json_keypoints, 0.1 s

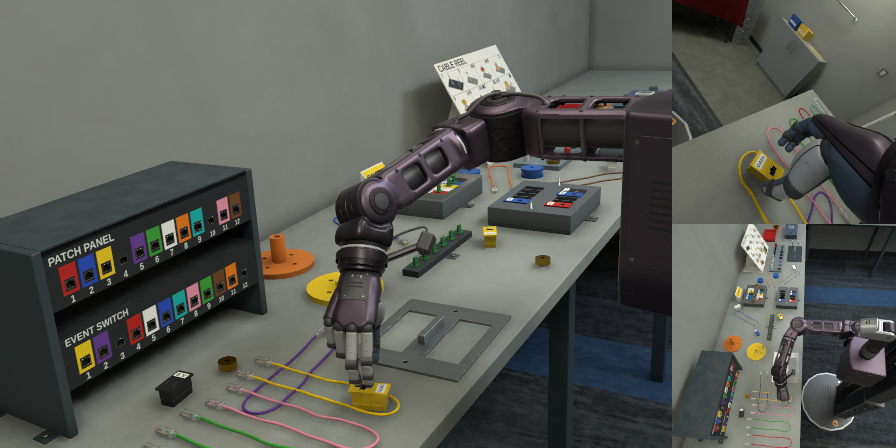R 366 207 57, -1 -1 -100, -45 89 0, 46, tips 12 10 105, 20 68 105, 6 68 105, -8 34 55, -18 33 50. Base. Camera -206 834 529, 66 -68 -32, -73 -68 -8
{"arm": {"points": [367.5, 208.0, 177.1, 381.2, 177.4, 57.2, 351.4, 236.3, 56.9], "thumb": [12.4, 9.5, 104.8], "index": [20.0, 68.0, 104.9], "middle": [5.6, 68.4, 104.8], "ring": [-8.3, 33.6, 55.3], "little": [-17.9, 32.7, 49.9]}, "base": [0.0, 0.0, 0.000]}

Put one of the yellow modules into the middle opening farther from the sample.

{"arm": {"points": [366.8, 208.6, 170.1, 381.2, 178.4, 50.2, 350.9, 237.4, 50.0], "thumb": [12.7, 9.1, 104.6], "index": [20.0, 68.2, 105.0], "ring": [-8.3, 33.7, 54.8], "little": [-17.6, 32.5, 49.4]}, "base": [0.1, -0.3, 0.000]}
